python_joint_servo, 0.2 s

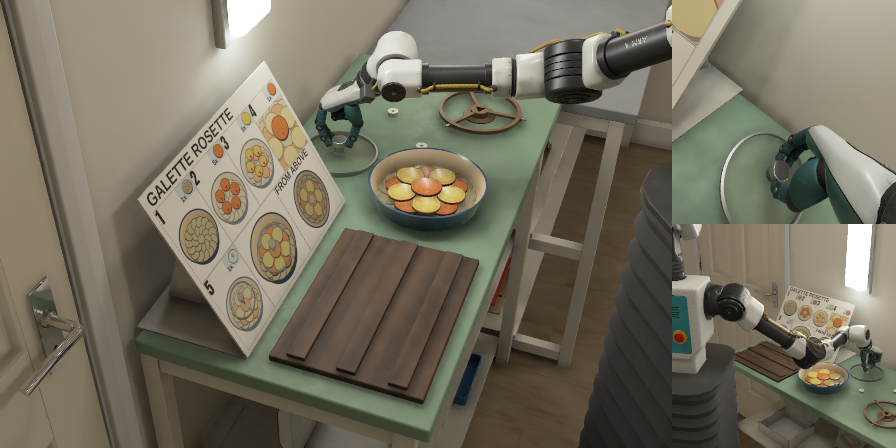R joints 16 47 61 32 -51 20, 450 -658 35, 0 0 -100, 81 -58 0, 23, tips 15 27 124, 24 66 125, 6 64 124, -10 40 59, -21 40 53. Torso joints 430. Base. Camera 832 802 1033, -19 -76 -63, -97 25 0
arm.servo_j([0.287, 0.817, 1.068, 0.567, -0.883, 0.343])
arm.gripper.move(0.023)
arm.move_thumb(0.015, 0.027, 0.124)
arm.move_index(0.024, 0.066, 0.125)
arm.move_middle(0.006, 0.064, 0.124)
arm.move_ring(-0.010, 0.040, 0.059)
arm.move_little(-0.021, 0.040, 0.053)
torso.move(0.430)
base.move(0.000, 0.000, 0.000)

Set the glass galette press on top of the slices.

arm.servo_j([0.266, 0.846, 1.125, 0.581, -0.917, 0.372])
arm.gripper.move(0.009)
arm.move_thumb(0.018, 0.052, 0.115)
arm.move_index(0.022, 0.052, 0.121)
arm.move_middle(0.006, 0.054, 0.120)
arm.move_ring(-0.010, 0.040, 0.058)
arm.move_little(-0.021, 0.040, 0.052)
